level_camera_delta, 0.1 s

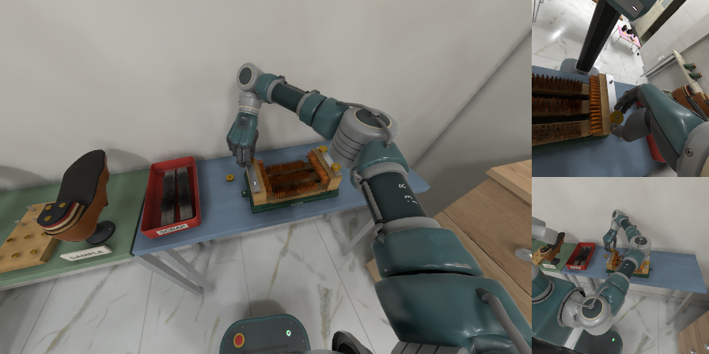R -53 384 417, 0 100 0, -31 0 -95, 26, tips 15 26 125, 24 66 125, 6 68 125, -10 41 66, -22 39 60. Base. Camera 1303, 0 75 66, 100 0 0

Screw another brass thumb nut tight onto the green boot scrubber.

R501501500500507500483t500504500i500497500m500499500r500500499l500500500 B500500500
